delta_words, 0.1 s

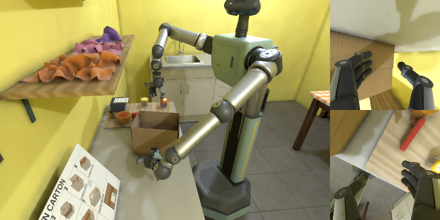R -59 582 1189, 0 100 -1, -66 1 75, 77, tips 0 -48 145, 23 47 147, 0 46 147, -23 47 146. L -106 710 744, -38 42 82, -91 0 -42, 59, tips 0 39 145, 23 -38 147, 0 -38 147, -23 -38 147. Base. Camera 786, 0 50 87, 100 1 0

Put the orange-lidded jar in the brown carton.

R right 5 down 18 away 49 cw 7 open 1t500500500i500501500m500500500r500500500 L right 0 open 1t500500500i500500500m500500500r500500500 B500500500
